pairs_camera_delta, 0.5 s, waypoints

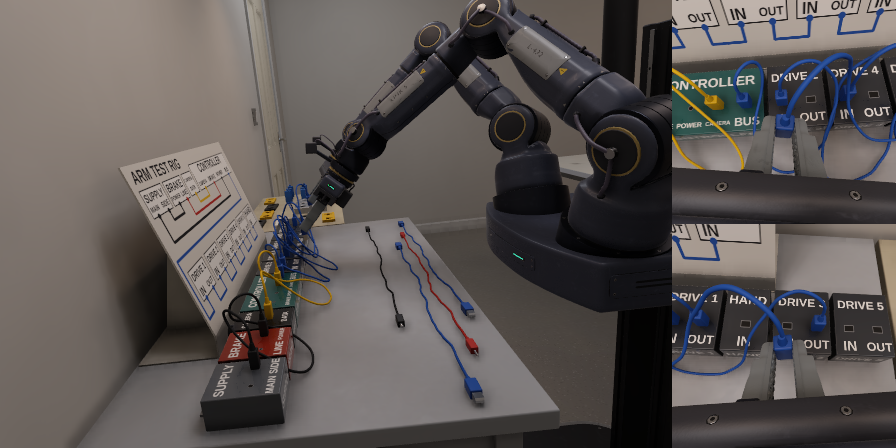R -70 -77 1279, -59 79 19, -13 -32 94, 15. L -64 2 956, -57 80 19, 12 -15 98, 15. Base. Camera 371, -10 -96 -25

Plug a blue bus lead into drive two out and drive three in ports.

R: position x=-44 y=+40 z=+16 rotation rx=-5.3 ry=+4.6 rz=+7.0 grip=-15 | L: position x=-45 y=+32 z=+47 rotation rx=+5.8 ry=-8.9 rz=+4.8 grip=-15 | base forward=+0 left=+0 turn_left=+0.0
